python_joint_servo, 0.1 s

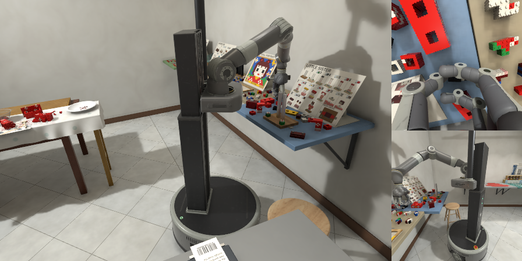R joints -31 62 41 80 -63 64 -36, 422 538 806, 0 0 -100, -20 98 0, 43, tips 0 -31 176, 30 -21 141, 0 35 179, -30 -21 141. Torso joints 744. Base. Camera 182 -1232 1427, -19 87 -45, 98 18 -7
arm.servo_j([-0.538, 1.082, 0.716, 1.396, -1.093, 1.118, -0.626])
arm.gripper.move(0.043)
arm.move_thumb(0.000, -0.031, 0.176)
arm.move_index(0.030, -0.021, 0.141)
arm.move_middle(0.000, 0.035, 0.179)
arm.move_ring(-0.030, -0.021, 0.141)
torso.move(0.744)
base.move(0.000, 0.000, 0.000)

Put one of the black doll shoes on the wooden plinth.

arm.servo_j([-0.540, 1.082, 0.715, 1.394, -1.093, 1.121, -0.627])
arm.gripper.move(0.028)
arm.move_thumb(0.000, -0.025, 0.175)
arm.move_middle(0.000, 0.029, 0.178)
base.move(0.000, 0.000, 0.001)
